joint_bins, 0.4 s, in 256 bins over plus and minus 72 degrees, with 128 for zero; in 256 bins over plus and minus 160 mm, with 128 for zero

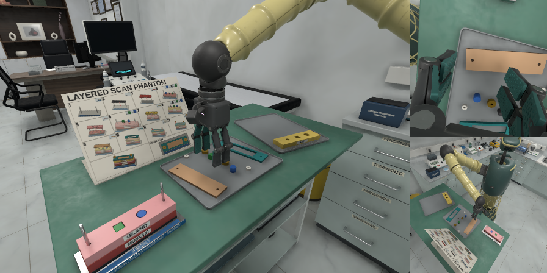R joints 128 27 53 113 -64 -63 0, 655 -35 141, 2 0 -100, 94 -35 2, 70. Torso joints 626. Camera 404 385 431, 48 -75 -44, -85 -53 -2

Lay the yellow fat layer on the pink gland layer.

135 148 116 142 119 129 127 160 129
